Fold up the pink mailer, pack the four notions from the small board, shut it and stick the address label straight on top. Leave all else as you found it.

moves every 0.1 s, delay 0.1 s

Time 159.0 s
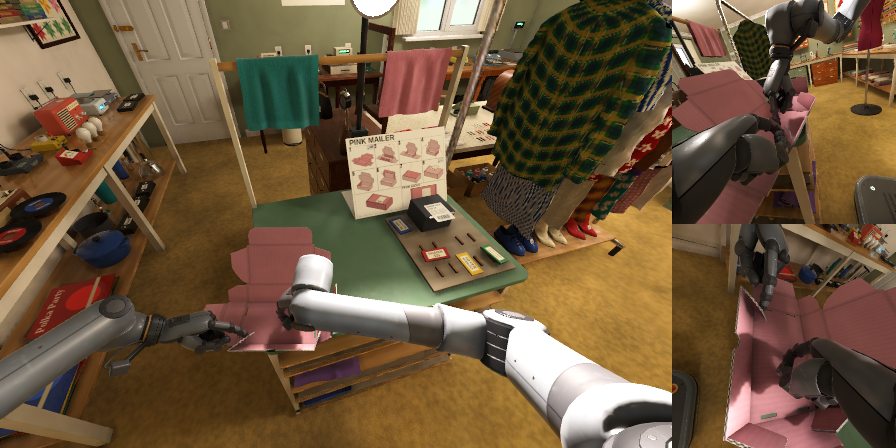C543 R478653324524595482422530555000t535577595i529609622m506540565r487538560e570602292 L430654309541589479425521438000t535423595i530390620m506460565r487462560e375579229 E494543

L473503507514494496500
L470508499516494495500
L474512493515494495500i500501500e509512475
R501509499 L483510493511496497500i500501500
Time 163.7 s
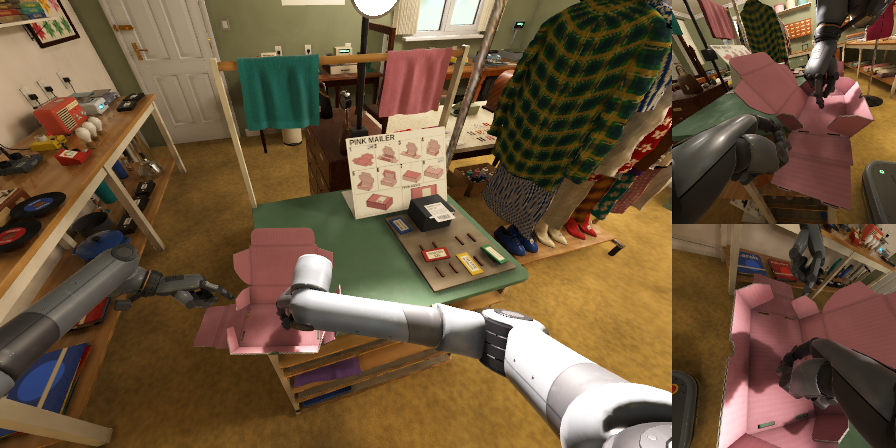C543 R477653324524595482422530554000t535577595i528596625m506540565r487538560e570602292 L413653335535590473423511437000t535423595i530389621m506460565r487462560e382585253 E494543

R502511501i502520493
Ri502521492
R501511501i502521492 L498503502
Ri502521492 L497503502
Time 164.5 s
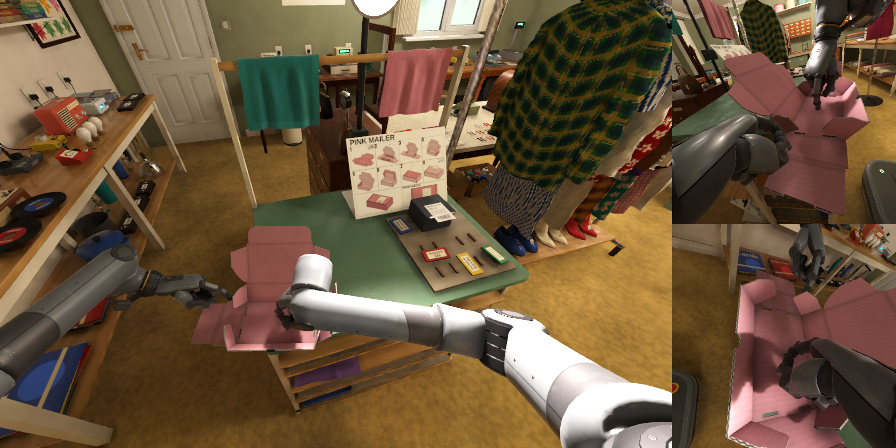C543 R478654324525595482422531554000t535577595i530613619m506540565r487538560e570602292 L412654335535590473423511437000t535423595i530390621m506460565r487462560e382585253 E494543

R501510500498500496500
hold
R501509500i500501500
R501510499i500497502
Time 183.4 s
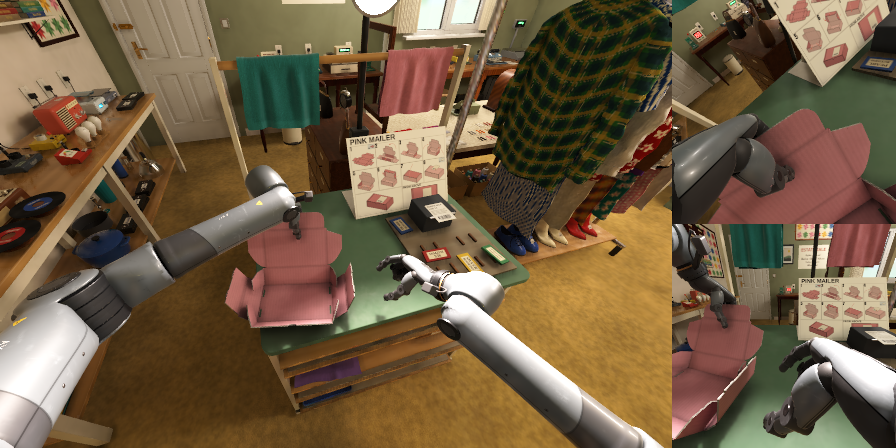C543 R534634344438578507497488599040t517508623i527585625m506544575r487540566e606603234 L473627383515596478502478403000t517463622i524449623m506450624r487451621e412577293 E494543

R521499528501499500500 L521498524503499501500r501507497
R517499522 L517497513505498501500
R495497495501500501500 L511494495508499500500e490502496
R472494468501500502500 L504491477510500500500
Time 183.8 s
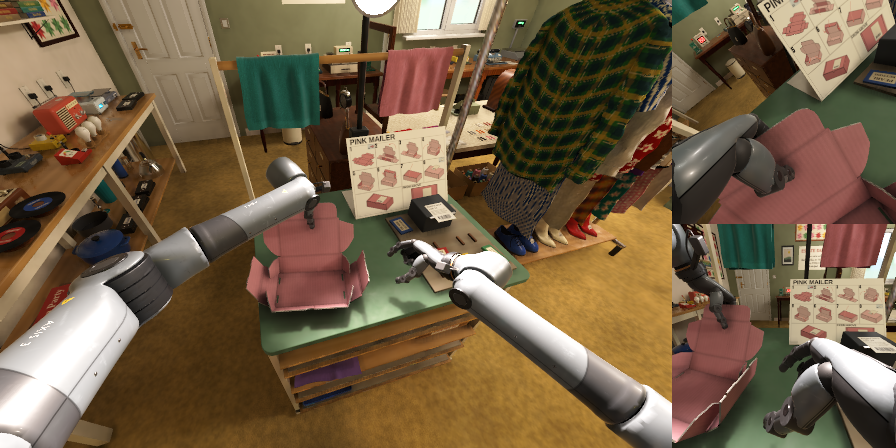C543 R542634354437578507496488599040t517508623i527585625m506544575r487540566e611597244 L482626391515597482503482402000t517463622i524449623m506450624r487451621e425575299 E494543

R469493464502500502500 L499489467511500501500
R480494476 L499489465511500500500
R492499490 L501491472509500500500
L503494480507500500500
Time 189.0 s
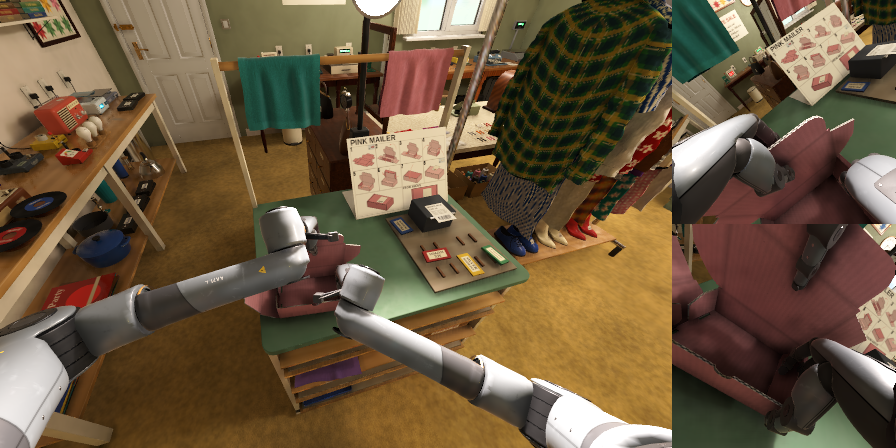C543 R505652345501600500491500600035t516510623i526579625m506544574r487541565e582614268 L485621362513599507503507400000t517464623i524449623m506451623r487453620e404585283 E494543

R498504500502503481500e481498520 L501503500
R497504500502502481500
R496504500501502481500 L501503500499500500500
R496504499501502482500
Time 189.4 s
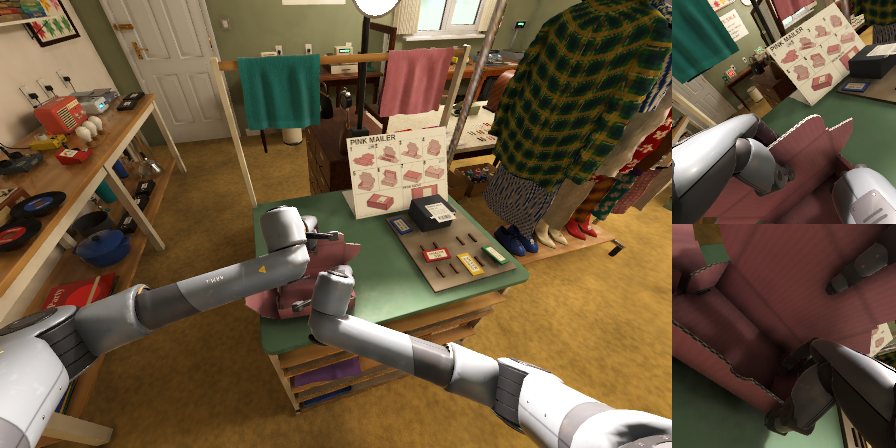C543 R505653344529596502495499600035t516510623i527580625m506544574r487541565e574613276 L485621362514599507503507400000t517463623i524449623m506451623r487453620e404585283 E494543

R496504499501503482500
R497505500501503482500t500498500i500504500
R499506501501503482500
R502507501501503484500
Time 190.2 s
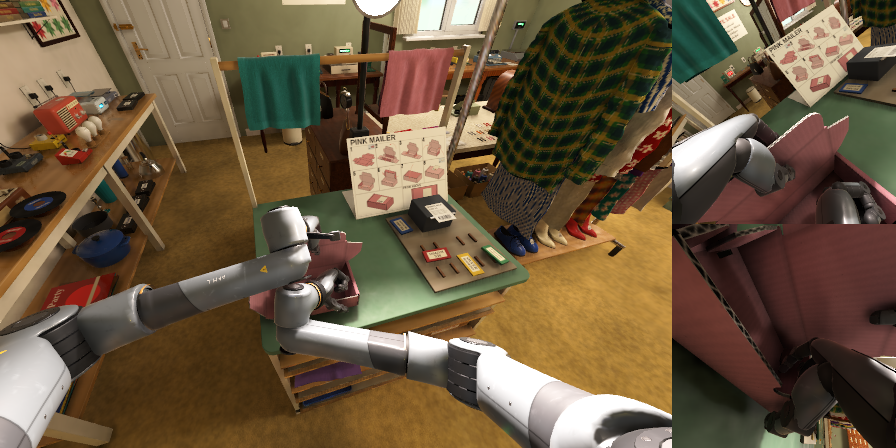C543 R506654345564577503500496600040t516508623i527584625m506544574r487540567e557611284 L487621362515599507503506400000t518463623i524448623m506451623r488455619e404585284 E494543

R511505502
L494503500
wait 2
Rt501501501 L495505500
L494507500
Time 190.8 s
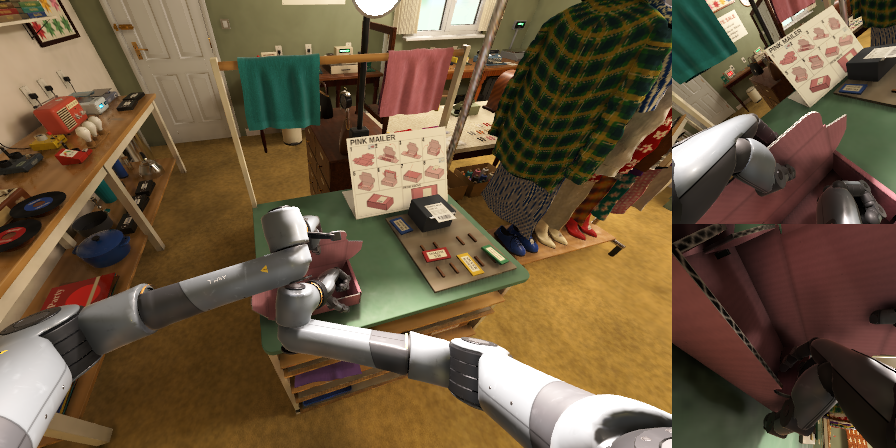C543 R506654345564576504500496600041t516507623i527585625m506544575r487540567e558611284 L487621362515599507503507400000t518463622i524448623m506451623r488455619e404585284 E494543

R509506502499504498500 L494508500t501471486i499515494m500509495
L494509500
R509505502t502501500i500500501 L494510500
R509505502
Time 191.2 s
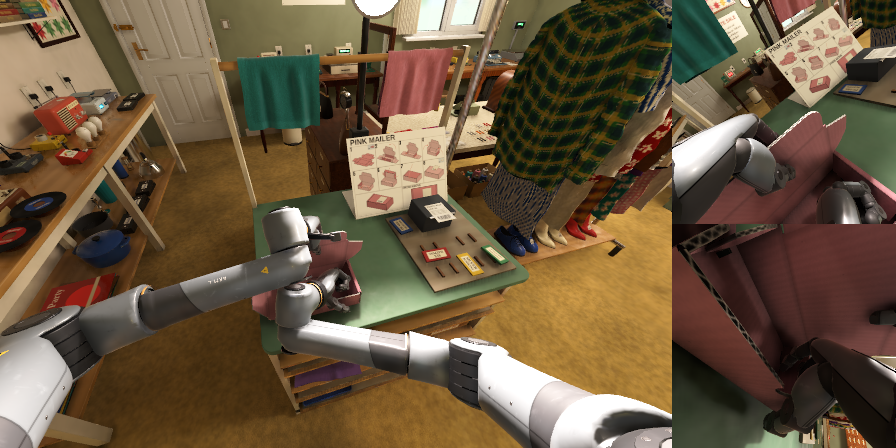C543 R506654345565576503500496600041t516507624i527587625m506544575r487540567e558611284 L487621362515599508503507400000t518463622i524448624m506451623r488455619e404585284 E494543

Ri500498501 L493510500
Ri500498500 Lt503469484i499517491m500508496r500501500
Ri500497500
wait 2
R511507503t500500499i499496500
R512509503
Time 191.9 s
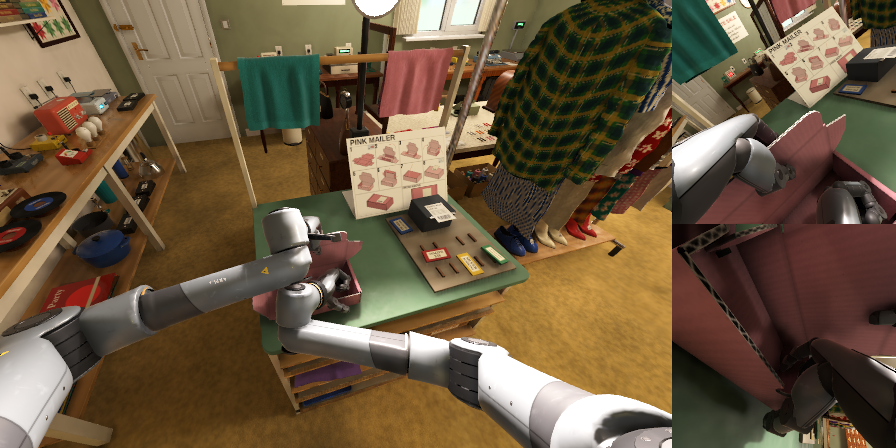C543 R506654345565576504500496600041t517508624i527587625m506544575r487540567e558611284 L487621362515599508503507400000t519462622i524448623m506451623r488455619e405585284 E494543

R514509503
R516508503i500496500
R517508503t500501500
R518508503
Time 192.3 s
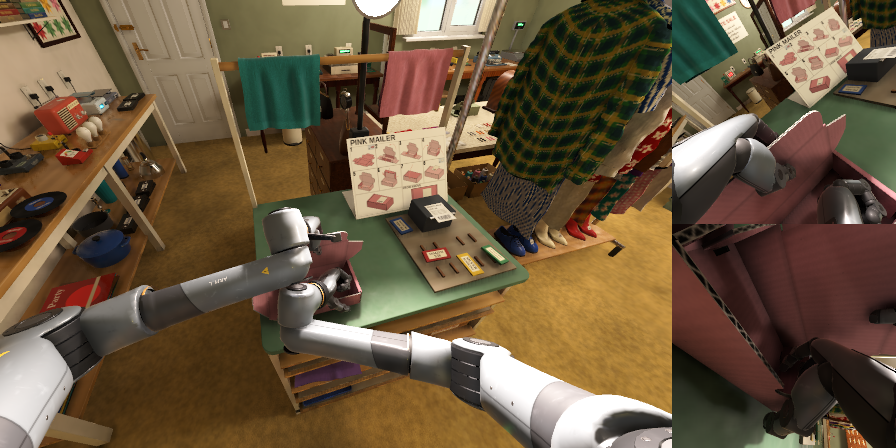C543 R507655346565576504499495600041t517507623i527586625m506544575r487540567e559611284 L487621362515599508503507400000t519462622i524448623m506451623r488455619e405585284 E494543

R516508503
hold
Ri499495501
Rt499501501
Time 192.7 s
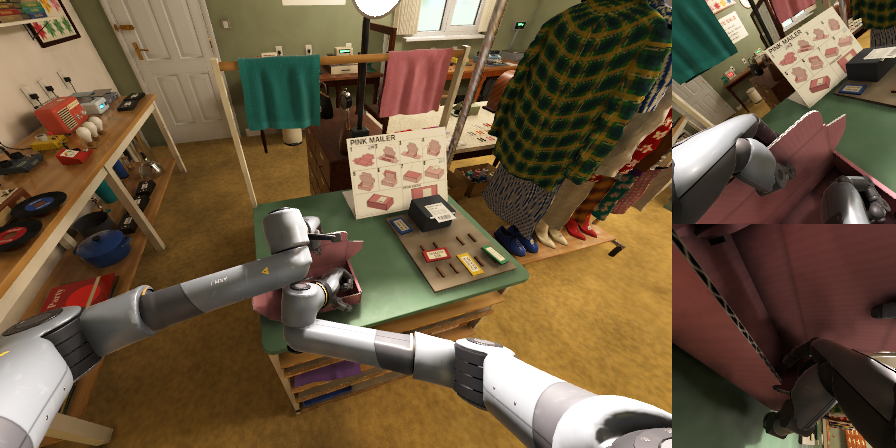C543 R509655346565576504499495600041t517508623i527586624m506544575r487540567e560611284 L487621362515599508503507400000t519462622i524448623m506451623r488455619e405585284 E494543

hold
Rt500502501
hold
Rt501503500
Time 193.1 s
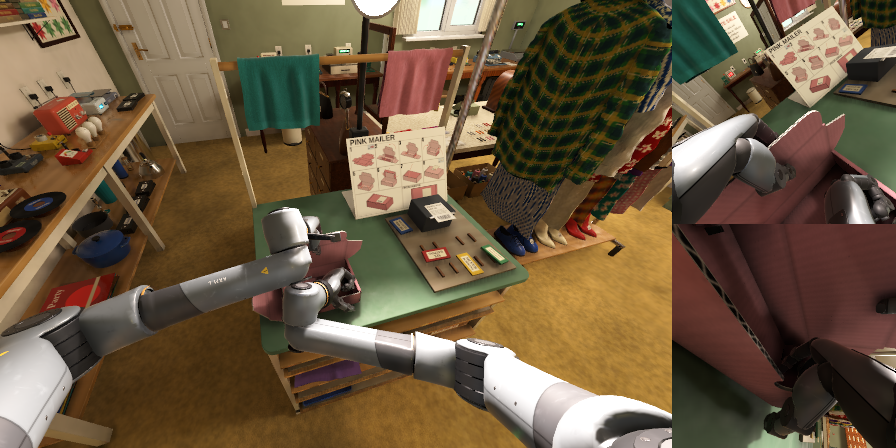C543 R510655346565576503500496600040t516507624i527584625m506544575r487540567e560611284 L487621362515599508503507400000t519462622i524448623m506451623r488455619e404585284 E494543

hold
R506501502499498503500i500498500e512498501
R505497503499493509500
R503493504499492513500t501501500
R502489503499495515500t501501500
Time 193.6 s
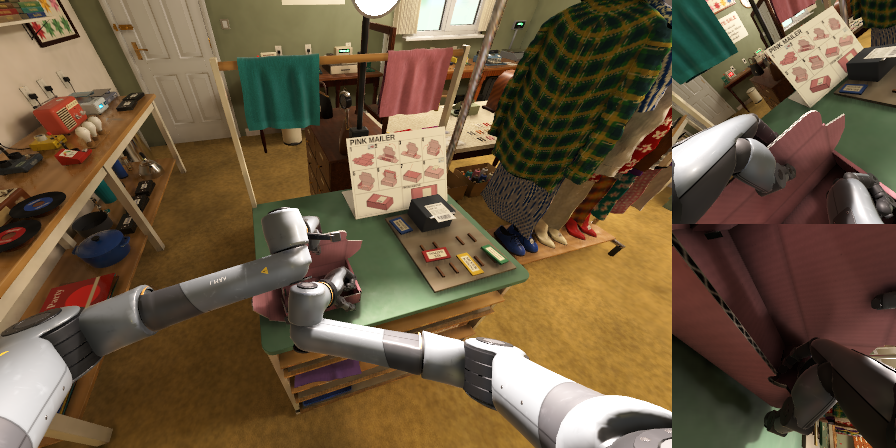C543 R510655346560580506495496600037t517509623i527582625m506544575r487540567e565610283 L487621362515599508503507400000t519462622i524448623m506451623r488455619e404585283 E494543

R501488503498498517500t500499500i500501499
R503490502497500518500t500498500i500502499
R504495502497500514500i500503500
R504500502498500510500
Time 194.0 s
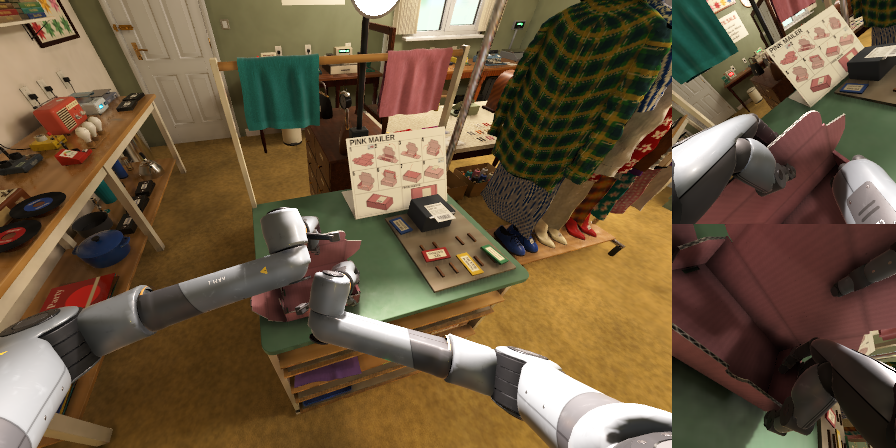C543 R511651347538592506491497600037t517509623i527582625m506544575r487540567e575611279 L486621362514599508503507400000t519463622i524448623m506451623r488455619e404585284 E494543

R502501502499500505500
Ri500502500
R500501502500501500500
Ri500503500
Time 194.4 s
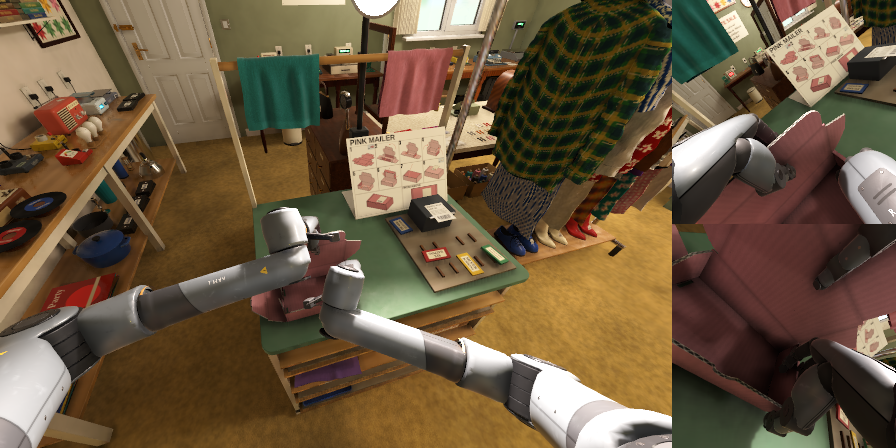C543 R511651347529596504490498600039t517508623i527583625m506544575r487540567e578611276 L486621362514599508503507400000t519463622i524448623m506451623r488455619e404585284 E494543

hold
R500504501
R500507501i501504500
R500508501
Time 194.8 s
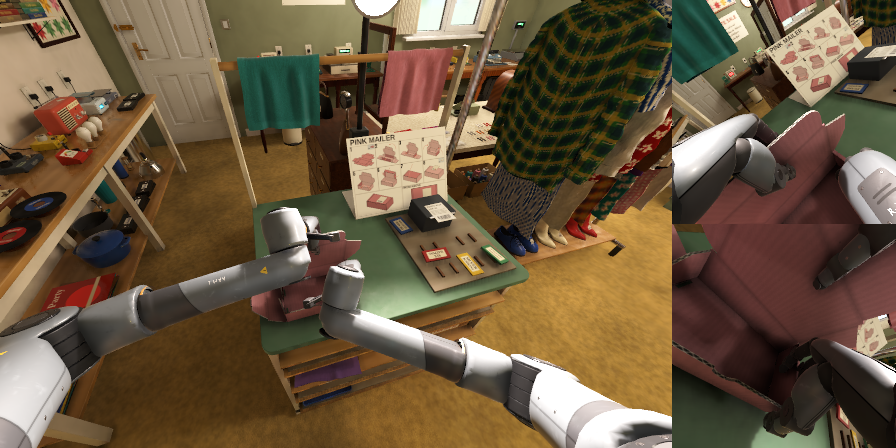C543 R511651347529596504491498600039t517508623i527584625m506544575r487540567e578611276 L486621362514599508503507400000t519462622i524448623m506451623r488455619e404585284 E494543

R500508502
R501510501499500500500
R501512501
R501513501
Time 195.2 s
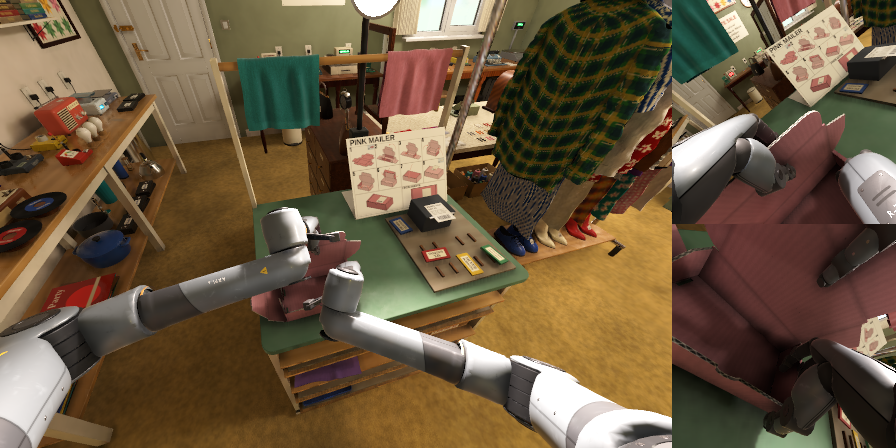C543 R511652348529596506491497600040t517508623i527585625m506543575r487540567e578611276 L486622362514599508503507400000t519462622i524448623m506451623r488455619e404585284 E494543

R501513501
hold
Ri500501500m500501501
hold
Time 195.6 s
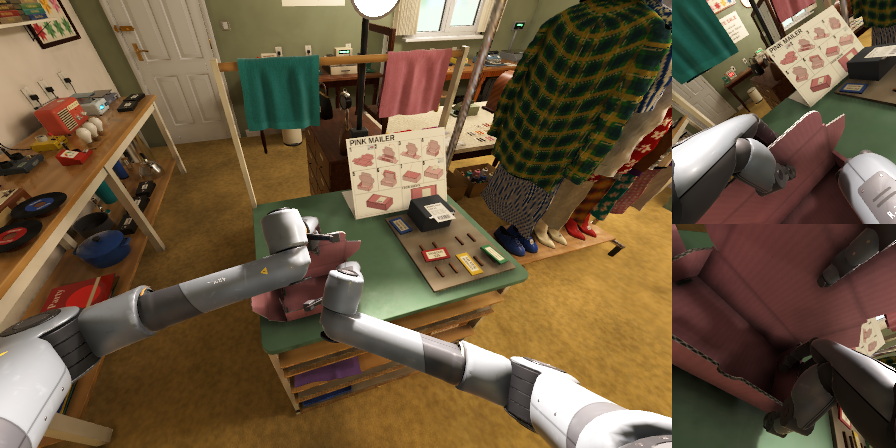C543 R511652348529596507491495599040t517508623i527586625m506543574r487540567e578611276 L486622362514599508503507400000t519463622i524448623m506451623r488455619e404585284 E494543

hold
R499504498
R496495497m500501501 L496508501
R496487497497499502500i500499500
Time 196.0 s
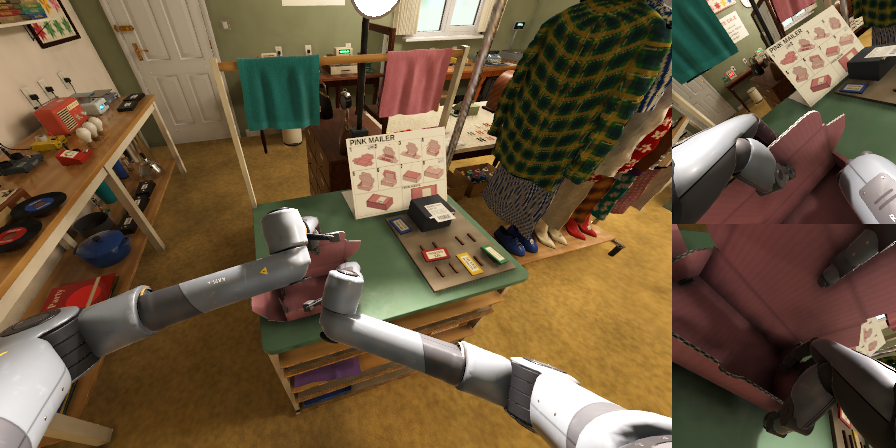C543 R511652347529596505491497600041t517508623i527586625m506544576r487540567e578611276 L486621362514599508503507400000t519463622i524448623m506451623r488455619e404585284 E494543

R498481498499497506500
R502484498499495514500
R506488500499493521500i500499500
R509491503499491524500e536492475
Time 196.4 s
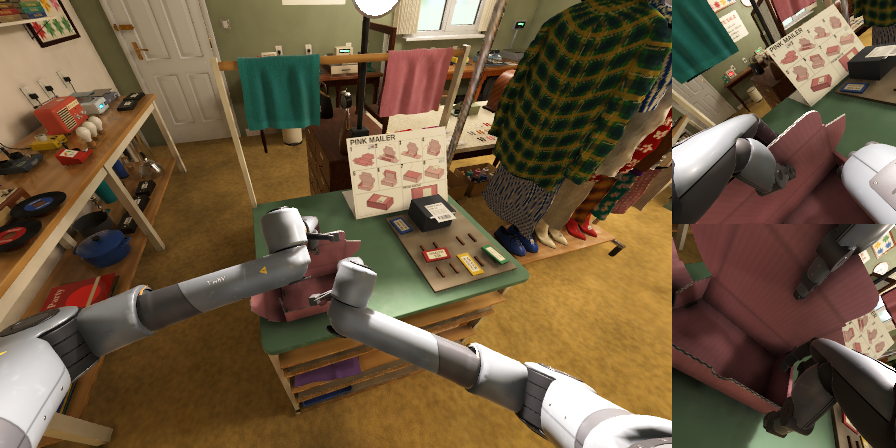C543 R510645346514599505486497599040t517508623i527585625m506544575r487540567e582611273 L486621362514599507503507400000t519463622i524448623m506451623r488455619e404585284 E494543

R512491506499491526500e537488475
R521489514498493527500
R529487520497494528500
R533486524496494529500
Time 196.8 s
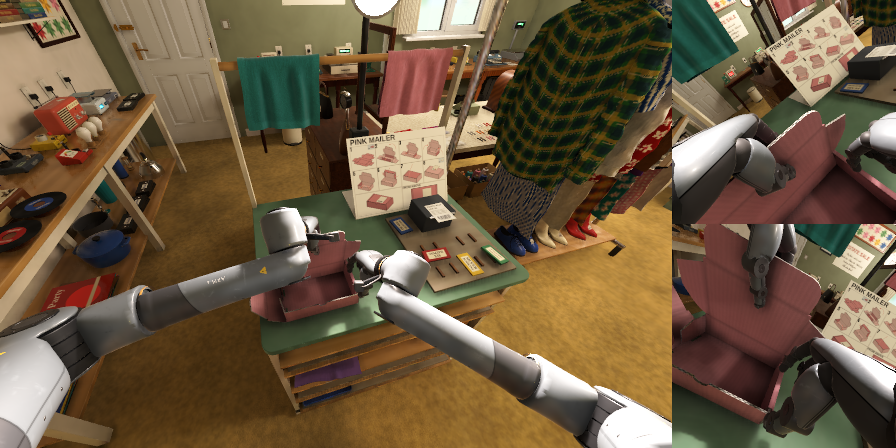C543 R516641349475597502477492597040t517508623i527585625m506544575r487540567e597607263 L486621362514599507503507400000t519463622i524448623m506451623r488455619e404585283 E494543

R533486525496494528500
R530488523497495525500
R524490519497497521500
R514494512498499512500
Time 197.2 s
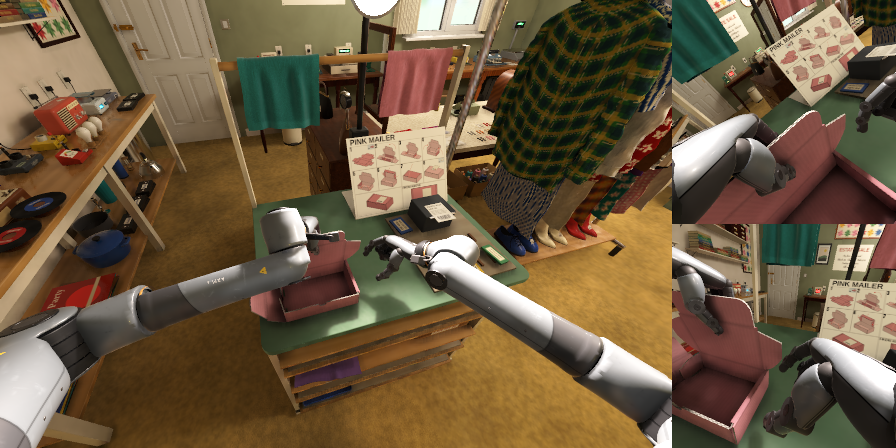C543 R528635358440580494473487595040t517508623i527585625m506544575r487540567e610594261 L486621362514599507503507400000t519463622i524448623m506451623r488455619e404585283 E494543

hold
hold
hold
hold
R499501501
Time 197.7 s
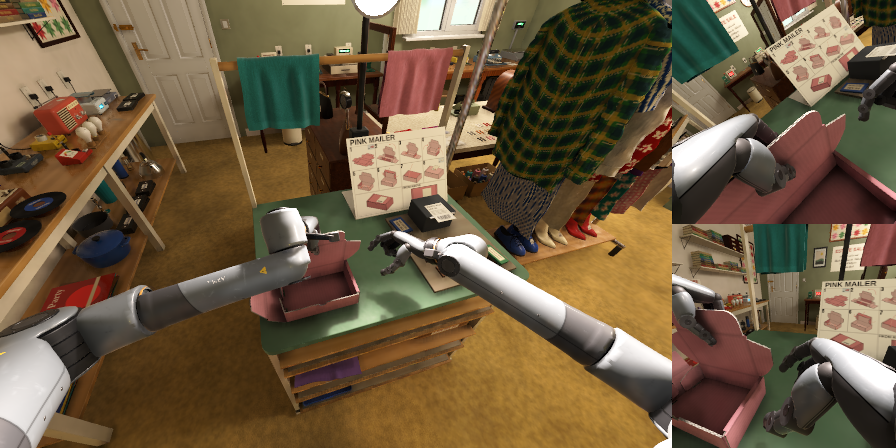C543 R530633360435576493474486595040t517508623i527585625m506544575r487540567e612590262 L486621362514599507503507400000t519463622i524448623m506451623r488455619e404585283 E494543

R498501501
hold
R499501501
hold
Lt504469484i499516492
L498508500
L498506500
R499501499500501500500 L497504500499501500500
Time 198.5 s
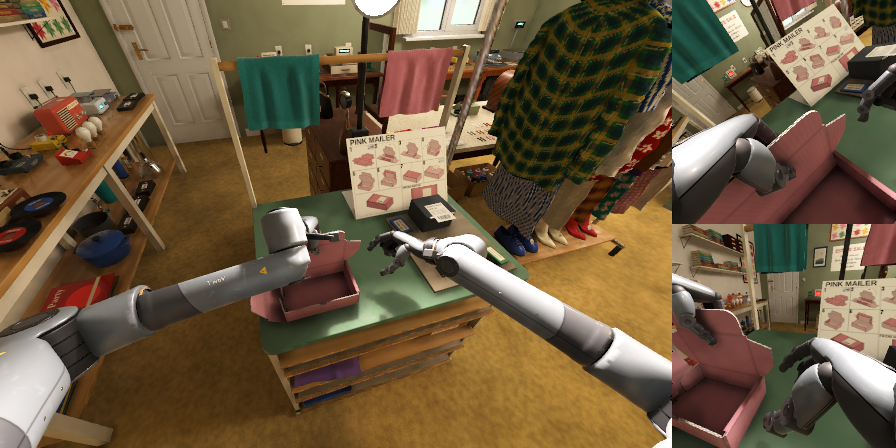C543 R530633360435576493474486595040t517508623i527585625m506544575r487540567e612591263 L486621362514599507503507400000t519463622i524448623m506451623r488455619e404585283 E494543

R495502490500508500500 L495506501499508500500
R492501481500514500500 L493507502499514500500
R491499480500513500500 L492508501499513500500
R494499487500510500500e488521475 L492509501499509501500
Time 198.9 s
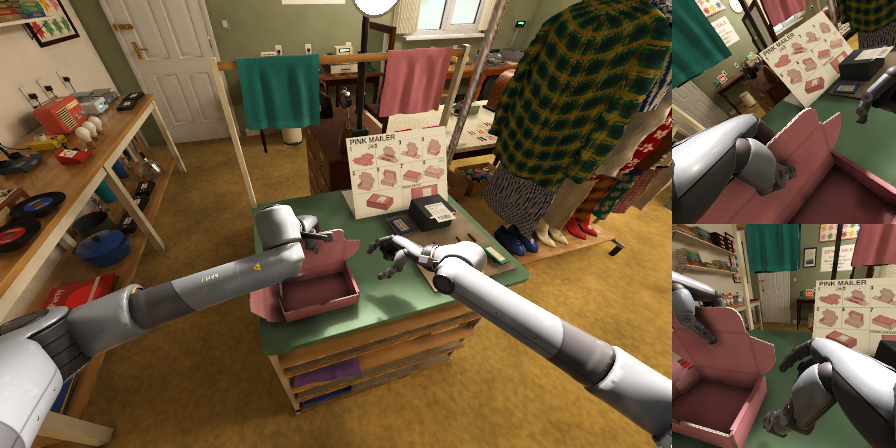C543 R528634356435576500484486598040t517508623i527585625m506544575r487540567e610595255 L485621362515599506493507400000t520462622i524447623m506452623r488456619e401584282 E494543

R497501495e493511487 L495509502499505501500
R499502500500502500500e498503496
Re500500499 Li499518492m500506497
hold
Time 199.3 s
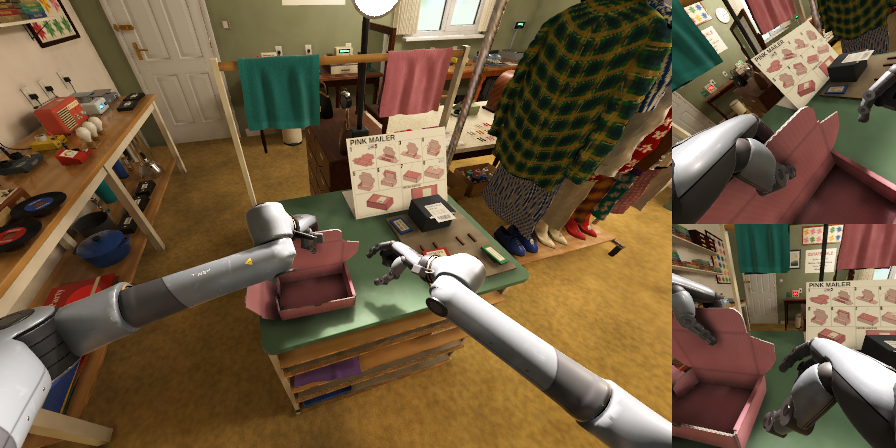C543 R527633353435576506493486599040t517508623i527585625m506544575r487540567e607601249 L484621363515599505484507401000t520462622i524447623m506452623r488456619e400582282 E494543

hold
hold
R496498516501496500500
R492495531502492500500
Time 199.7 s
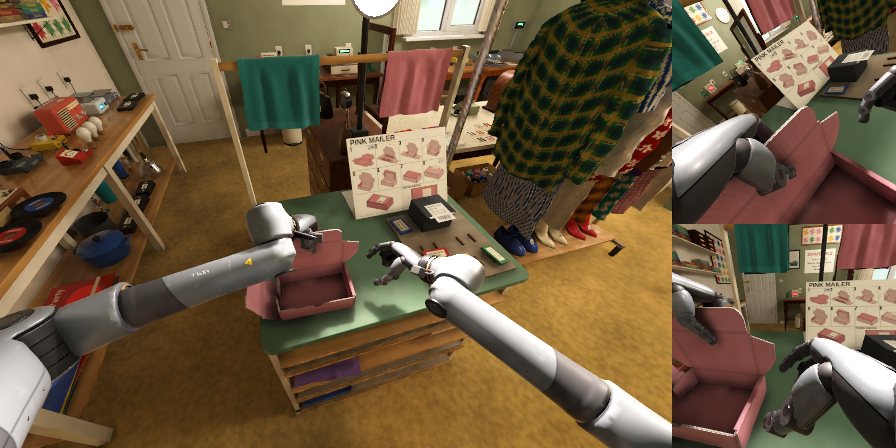C543 R527634353435576506493486599040t517508623i527585625m506544575r487540567e607601249 L484621363515599505484507401000t520462622i524446624m506452623r488456619e400582282 E494543

R491494537502490500500
R490495534502491500500
R483496518501494500500
R477499500
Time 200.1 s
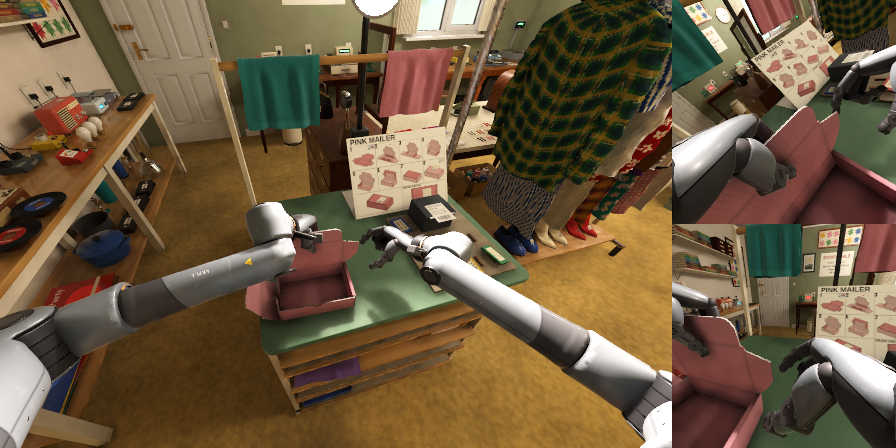C543 R523631366434575500481483597040t517508623i527585625m506544575r487540567e608594266 L484621363515599505484507401000t520462622i524446624m506452623r488456619e400582282 E494543

R487501487501499500500
R502502482503499501500 Lt502470485i498519491
R506503479505498501500 L498509499
R502504478506497502500
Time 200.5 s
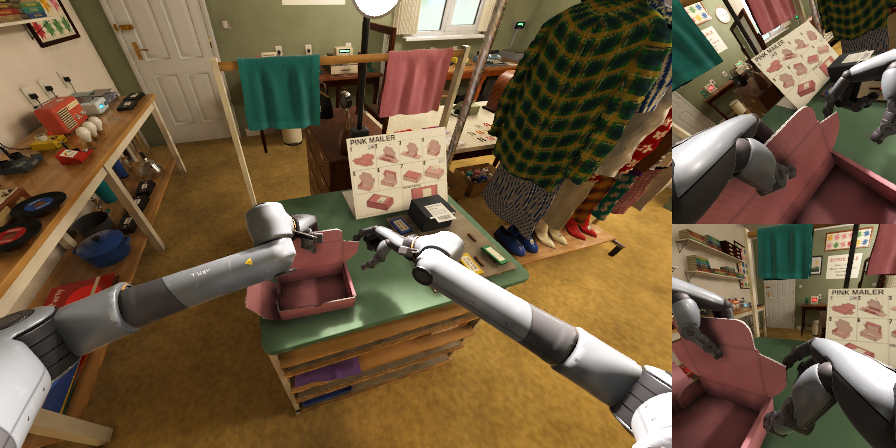C543 R519631362434575500478480595040t517508623i527585625m506544575r487540567e607596265 L484621363516599505484507402000t520462622i524446624m506452623r488456619e400582282 E494543

R495505479507496502500
R489505482507496502500i500497500
R484504487507496503500i500496500
R480504492507496503500
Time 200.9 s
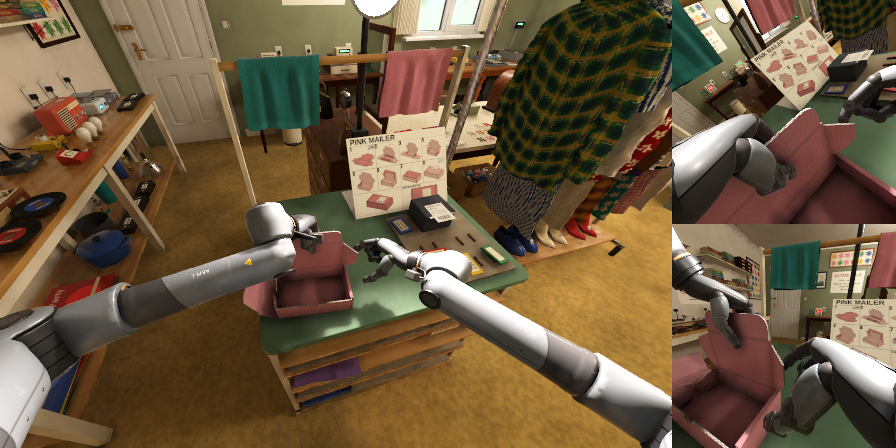C543 R517632353432573505474470592041t517508623i527586625m506544575r487540567e609597257 L484621363515599505484507402000t519462622i524447623m506452623r488456619e399582282 E494543

R478503497507495502500
R477503502507495502500i500498500
R479503507507495503500
R482503510507496503500
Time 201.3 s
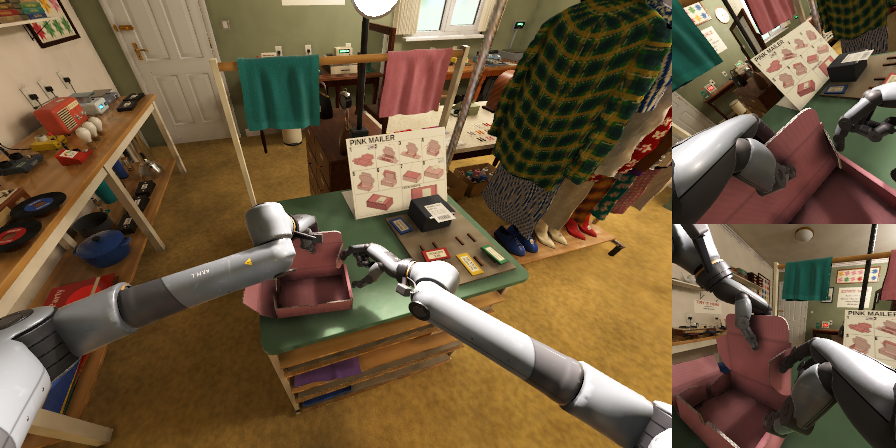C543 R509633352429570508470460586039t517508623i527582625m506544575r487540567e606600258 L484621363515599505484507402000t519462622i524447624m506452623r488456619e399582282 E494543

R485502514506497502500i500503500
R486501515505497502500
R491501512i501505500
R498500505500500500500i501508500 L500509498498501500500
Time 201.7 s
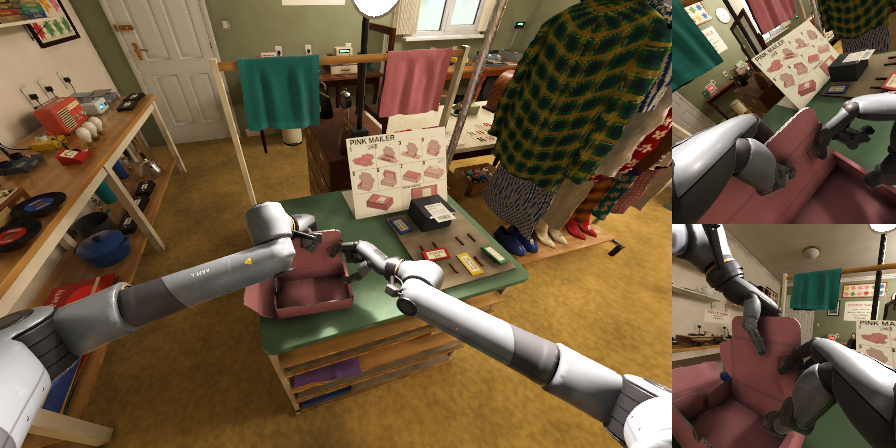C543 R503634356426566511467450580037t517508623i526579625m506544575r487540567e604599266 L483621363515599505485507401000t519462622i524446624m506452623r488456619e399582282 E494543

R508499494496502498500i501510500
R518498487492504497500i501511500
R524498489490505496500
R529497496490505496500
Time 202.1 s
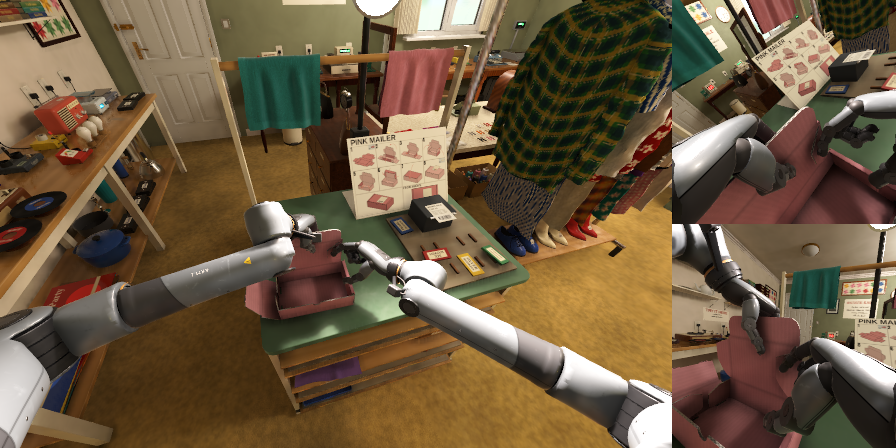C543 R506634354427568510468454583040t517508623i527586625m506544575r487540567e605600261 L483621363516599505484507401000t520462622i524446624m506452623r488456619e400582282 E494543

R538495503493503498500 L501509500
R544495506i500498500
R537495506i500496500
R525497504
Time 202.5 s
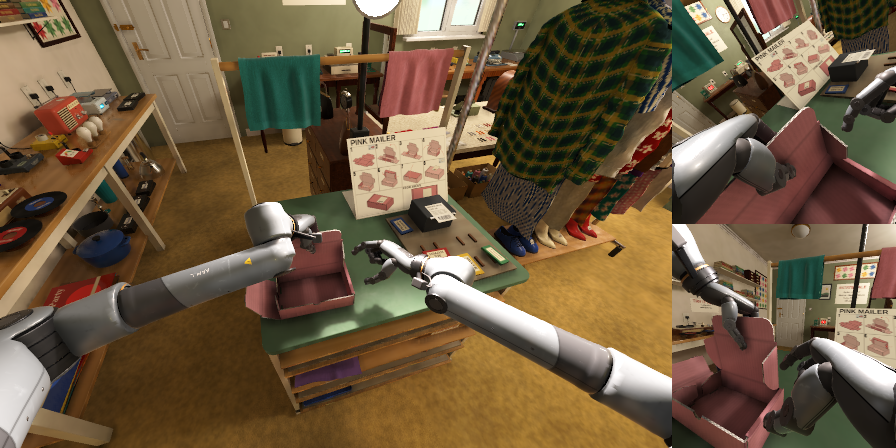C543 R521632353430571507471463588042t517508623i527589625m506544575r487540567e615588259 L484622363515599505484507401000t520462622i524446624m506452623r488456619e400582282 E494543

R512499503i500497500
hold
L500509499
hold
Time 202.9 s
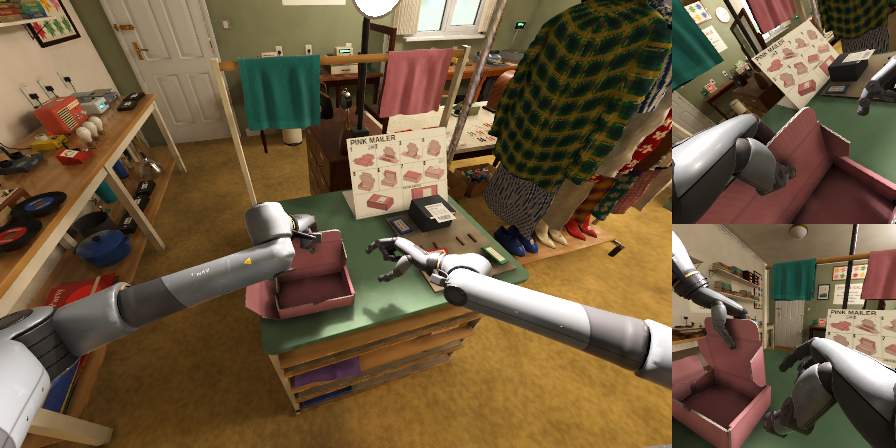C543 R528630354430571507471463589040t517508623i527585625m506544575r487540567e620575263 L483621363515599505484507401000t520462622i524446624m506452623r488456619e400582282 E494543

hold
hold
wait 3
L500501501500500500500t501471485i498520490m500505497
hold
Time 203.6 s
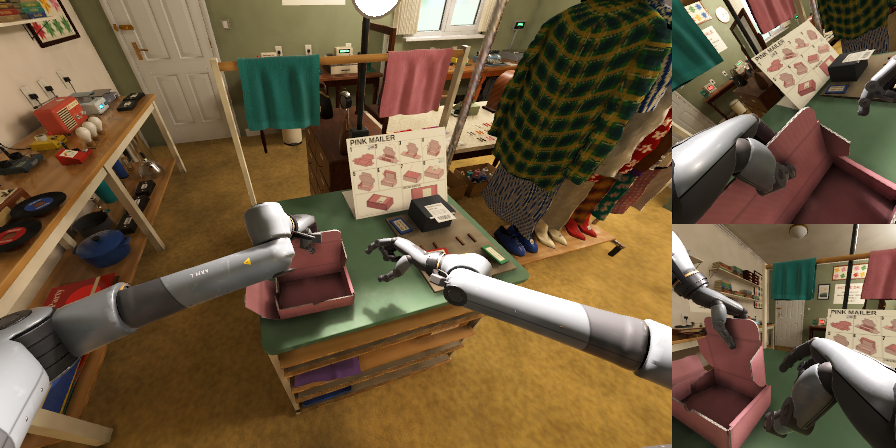C543 R528630354430571507471464589040t517508623i527585625m506544575r487540567e620575263 L483621363515599505484507401000t520462622i524446624m506452623r488456619e400582282 E494543

R500500501
hold
hold
L500500500500500500500
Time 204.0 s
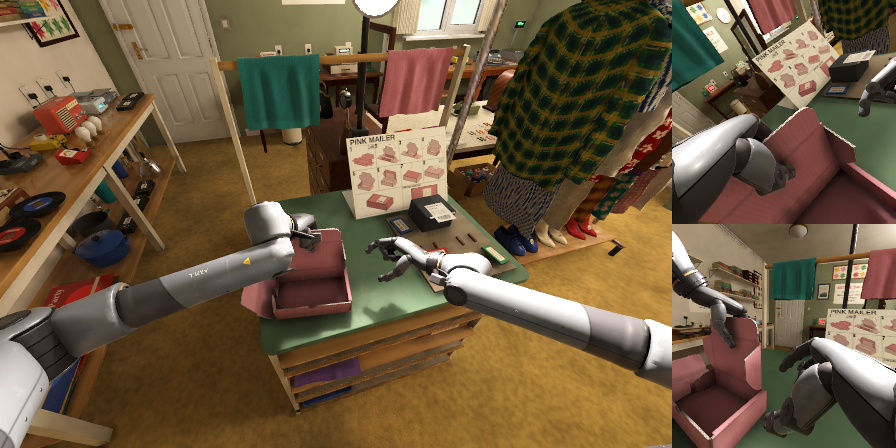C543 R528630354430571506471464589040t517508623i527585625m506544575r487540567e620575263 L483621363516599505485508401000t519462622i524447624m506451623r488455619e399582281 E494543

hold
hold
hold
hold
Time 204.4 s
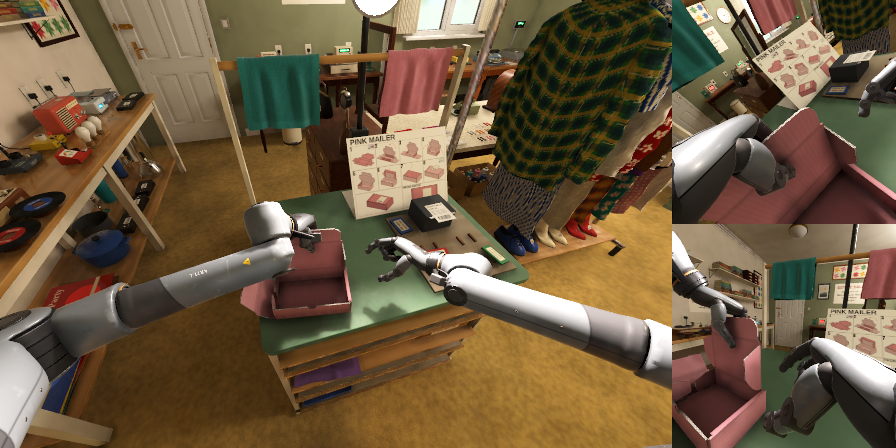C543 R528630354430571506471464589040t517508623i527585625m506544575r487540567e620575263 L483621363516599505485508401000t519462622i524447624m506451623r488455619e399582281 E494543

Lt501482493i499512495m500504498
Lt500497499i500502499m500501500r500501500
Lt500501500i500499500m500499500r500499500
Lt500501500i500498500m500498500r500498500
Lt500501500i500498500m500498500r500497500
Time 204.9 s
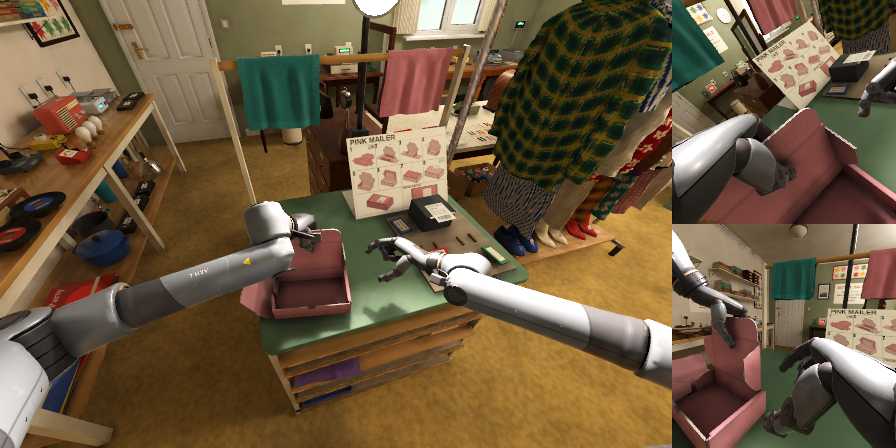C543 R528630354430571506471464589040t517508623i527585625m506544575r487540567e620575263 L483621363516599505485508401000t519464623i524446624m506450624r488455620e399582281 E494543

Lt500502500i500498500m500497500r500497500
Lt499507500i501492500m500489500r499492500
Lt498514500i501486500m500487500r498482501
Lt498517501i502482501m500485501r498478502
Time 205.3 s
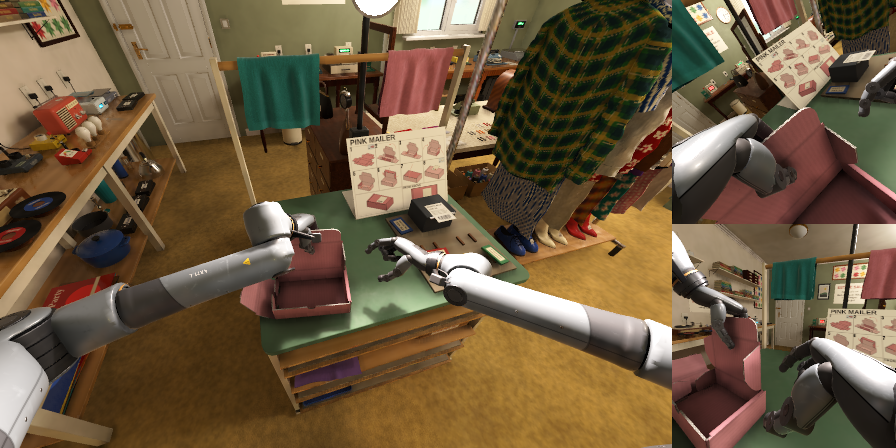C543 R528630354430571506471464589040t517508623i527585625m506544575r487540567e620575263 L483621363516599505485507401006t519466623i524442624m506446624r487451619e399582281 E494543

Lt499519501i502481501m500484501r498478502
Lt499517500i502483500m500483501r498479501
Lt500511500i501489500m500483500r499485500
Lt500505500r499490499
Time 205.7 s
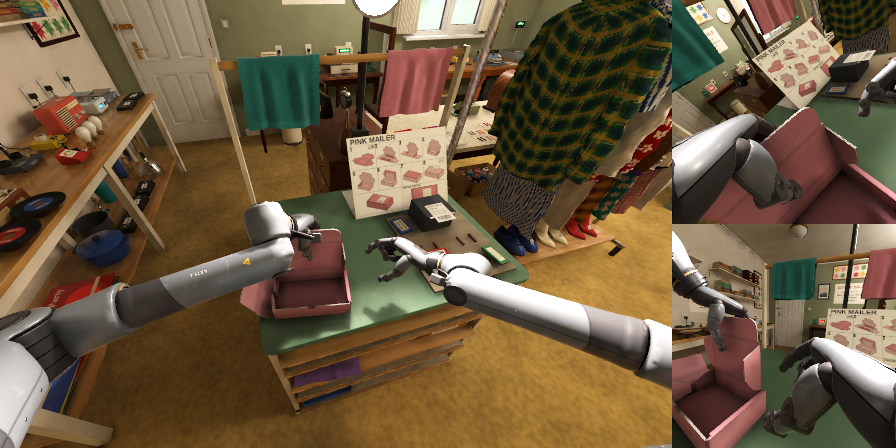C543 R528630354430571506471464589040t517508623i527585625m506544575r487540567e620575263 L483621363516599505485507401048t517487624i527420625m506426625r485424622e399582281 E494543

hold
Lr500498500
hold
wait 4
R497495502499500498500 L500497499499500500500
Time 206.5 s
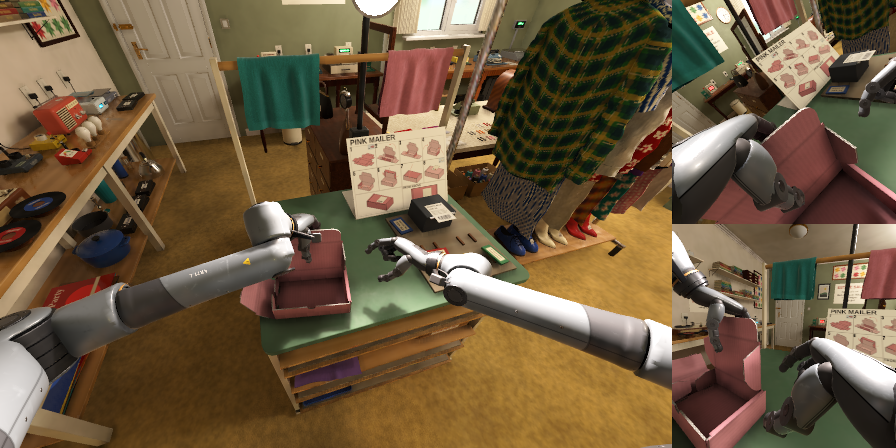C543 R528630354430571506471464589040t517508623i527585625m506544575r487540567e620575263 L483621363516599505485508401061t517492624i527415625m506414624r484414621e399582281 E494543

R494482508497502494500 L500490496498501501500
R493471513496504490500 L500483494
R492465516496506489500 L500480493
R488457520495507487500 L499472492
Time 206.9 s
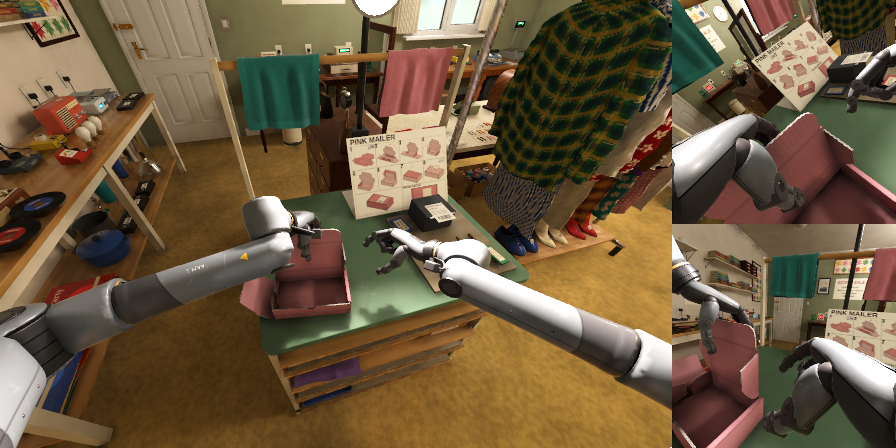C543 R526624357436577505471470591040t517508623i527585625m506544575r487540567e616584260 L483617361515599503484506402061t517492624i527415625m506414624r484414621e399580282 E494543

R484448524493507483500 L498462491
R484447525492507482500 L490463492
R486453521493507483500 L479472494
R490467514496505489500 L461485496e475483480
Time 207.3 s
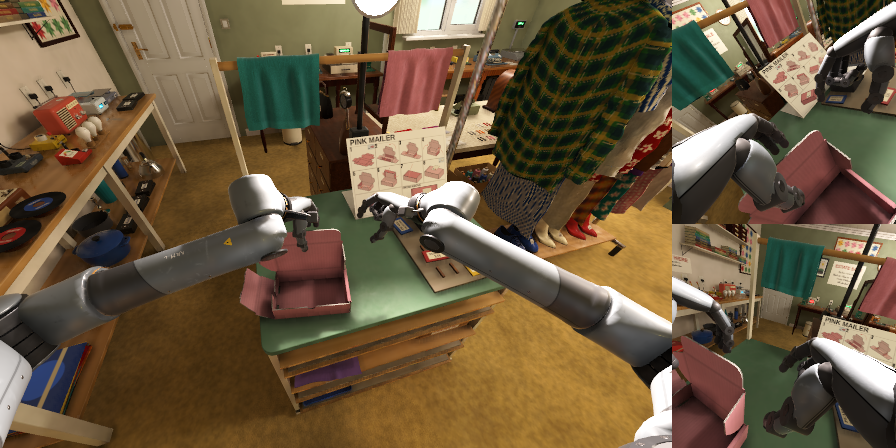C543 R521604367455589502475485596040t517508623i527585625m506544575r487540567e610582277 L481603358515599504484506402061t517492624i527415625m506414624r484414621e395575282 E494543

R494483506499502495500 L445498498
R490495498499500497500 L439505497
R480499493499500496500 L439508496500499499500
R463502487499500494500 L446516491501495493500
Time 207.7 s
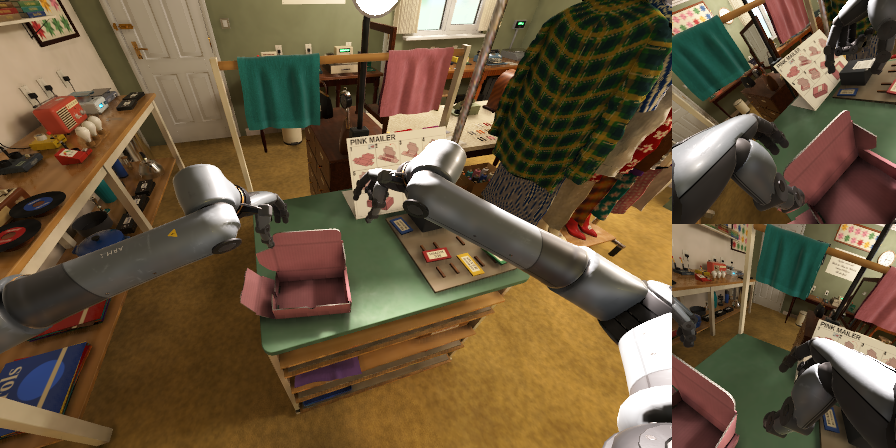C543 R517595370466594500478492597040t517508623i527585625m506544575r487540567e605577287 L461600357515599503484506402061t517492624i527415625m506414624r484414621e383568269 E494543

R447505481498500492500 L455525485502490485500
R438505478498501490500 L462533479503487479500
R438504478498501489500 L467537474504485476500
R449503481498500491500 L471539472504484475500
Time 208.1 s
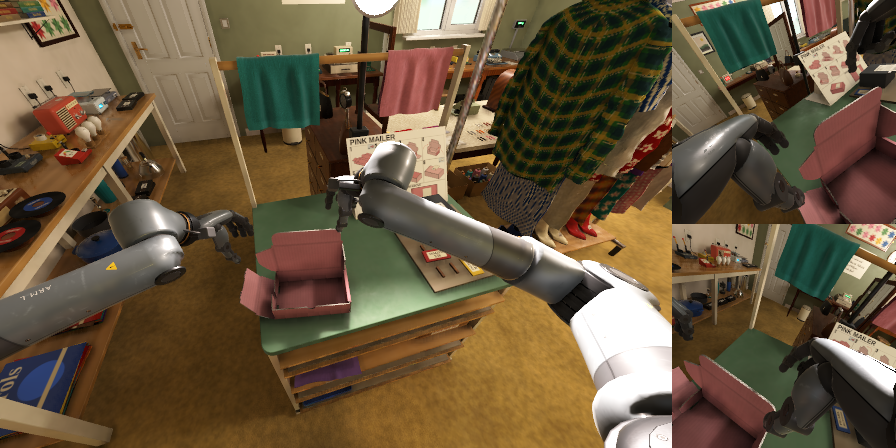C543 R497597363477597497478497597040t517508623i527585625m506544575r487540567e591579299 L441610351533594509497511401061t517492624i527415625m506414624r484414621e374566246 E494543

R464502486499500494500 L474539472504485475500
R481501492499500497500 L482528480502490483500
L493514490501495492500
hold
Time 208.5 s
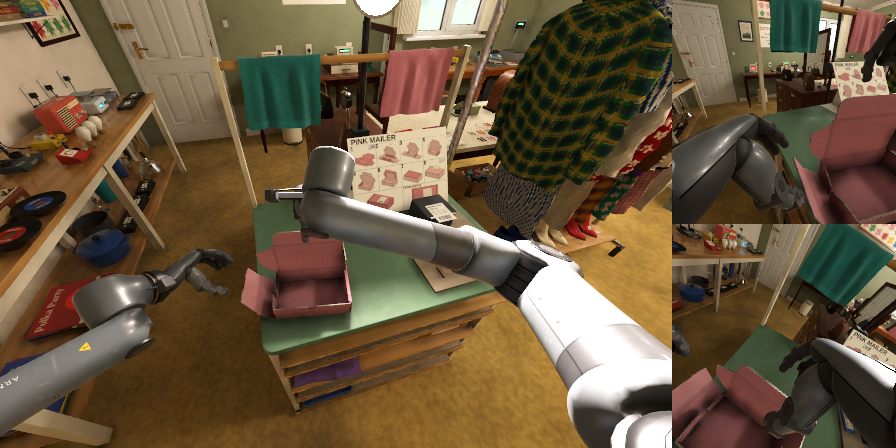C543 R481598357487599495478502598040t517508623i527585625m506544575r487540567e576578307 L431624341558578522520513403061t517492624i527415625m506414624r484414621e375573225 E494543

hold
R500500501 L499501500
hold
R499500499
